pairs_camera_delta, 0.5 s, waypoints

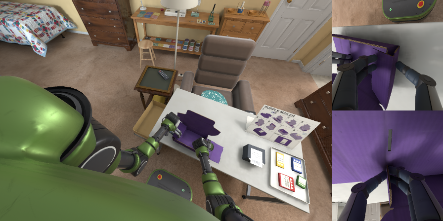R 313 265 984, 14 9 99, -91 -37 16, 0, tips 0 -7 145, 12 7 144, -12 7 146. L 78 197 979, 40 67 63, -77 -11 62, 40, tips 0 26 144, 12 -30 146, -12 -32 146. Base. Camera 1713, 0 -54 -84

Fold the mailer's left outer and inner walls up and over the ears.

R: position x=+0 y=+6 z=+6 rotation rx=-0.2 ry=+0.0 rz=-0.3 thumb thumb_x=+0 thumb_y=+19 thumb_z=-10 index index_x=+0 index_y=-13 index_z=-4 middle middle_x=+0 middle_y=-12 middle_z=-6 | L: position x=+9 y=+3 z=+8 rotation rx=+3.7 ry=-5.3 rz=+3.5 grip=+3 thumb thumb_x=+0 thumb_y=+5 thumb_z=+2 index index_x=+0 index_y=+2 index_z=+0 middle middle_x=+0 middle_y=+3 middle_z=+0 | base forward=+0 left=+0 turn_left=+0.0
